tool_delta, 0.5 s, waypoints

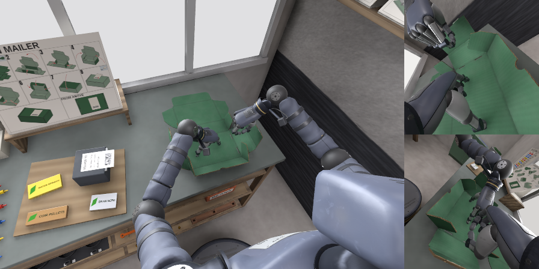R 210 715 535, -2 100 3, -96 -1 -28, 0, tips 18 36 106, 19 52 108, 7 45 63, -10 42 56, -22 42 51. L 83 798 503, -2 100 0, -85 -1 -53, 72, tips 16 11 122, 15 -108 123, 6 -43 74, -10 -40 66, -22 -39 59. Base. Camera 810, 6 81 59, 100 -7 0

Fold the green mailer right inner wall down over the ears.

R376495507489471502518t499484500i498519499m499499511r500499509l500498506 L503501517499502501496t503497501i503498499m500500501r500500499l500500500 B500500500
